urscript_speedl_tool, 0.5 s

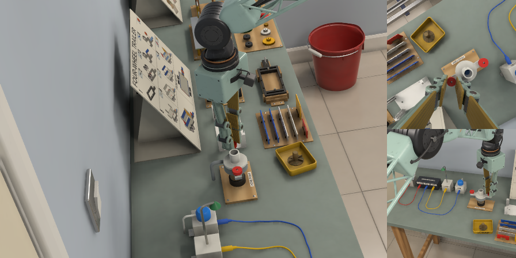R -49 1080 1293, 1 100 0, -56 0 -83, 23. Camera 1196, -9 62 78, 99 14 0

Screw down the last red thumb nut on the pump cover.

speedl(in_tool([0.000, -0.001, 0.000, 0.00, 0.00, 1.55]), a=5)
rq_move(254)
